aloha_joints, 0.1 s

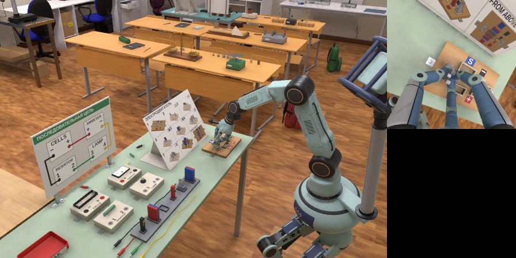R joints 59 13 109 25 29 65, 289 -456 74, 25 -33 -91, -78 -63 1, 2, tips 0 -14 145, 2 4 145, -8 4 143. Torso joints 120. Base. Camera 1028 917 1054, -34 -79 -51, -92 40 1
[1.037, 0.221, 1.904, 0.441, 0.510, 1.130, 0.01, 0.000, -0.014, 0.145, 0.002, 0.004, 0.145, -0.008, 0.004, 0.143, 0.120, 0.000, 0.000, 0.000]

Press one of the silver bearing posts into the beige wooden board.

[1.035, 0.228, 1.910, 0.451, 0.496, 1.120, 0.18, 0.000, 0.011, 0.129, -0.026, -0.015, 0.116, 0.019, -0.011, 0.120, 0.120, 0.000, 0.000, 0.000]
